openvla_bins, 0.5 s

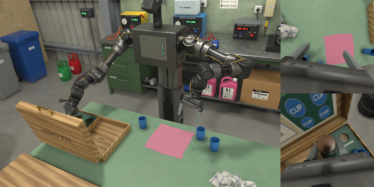R -504 190 1563, -39 92 6, -68 -33 66, 50. L 277 137 1342, -24 94 25, -67 -34 66, 110. Base. Camera 1102, -9 -85 -52

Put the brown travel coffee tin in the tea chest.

62 132 158 130 144 139 103 128 128 128 128 128 128 255 128 128 128
